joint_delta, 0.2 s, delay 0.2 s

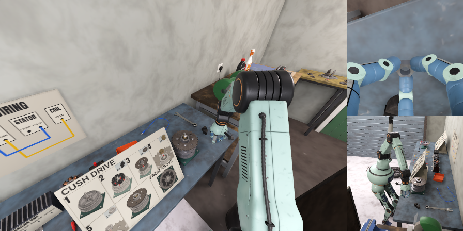R joints 36 33 98 7 43 -100, 404 -308 903, 0 0 -100, 52 85 0, 14, tips 0 -15 146, 13 8 146, -12 8 146. Torso joints 273. Base. Camera 49 170 1534, 69 -36 -63, -46 -89 0

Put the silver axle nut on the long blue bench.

R496538508507449560486t500509496i489495494m512493493 B500500500
